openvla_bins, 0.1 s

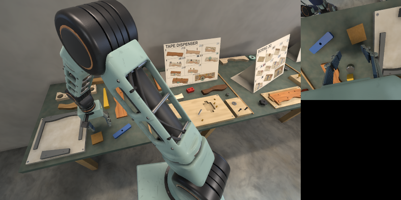R -276 143 702, 0 62 78, -94 26 -20, 77. Base. Camera 681, 0 -62 -78

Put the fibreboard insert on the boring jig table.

127 128 121 128 145 149 147 128 128 128
